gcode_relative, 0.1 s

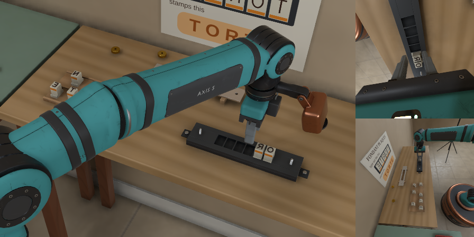R 665 -377 83, 0 0 -100, 100 -10 0, 35. Camera -122 -441 897, 67 21 -71, 32 -95 2

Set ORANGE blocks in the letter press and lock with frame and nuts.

G91 G1 X0.6 Y27.7 Z0.4
